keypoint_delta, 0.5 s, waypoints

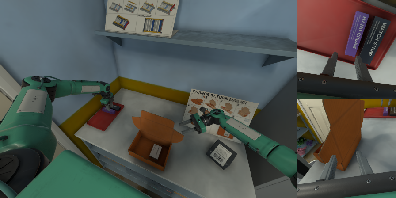R 207 588 392, -91 41 -10, -10 2 99, 45. L -323 676 657, 0 100 0, 26 0 97, 40. Base. Camera 766, 0 66 75, 100 0 0

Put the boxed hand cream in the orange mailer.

R500500500 L491503523504499500495500503 B500500500
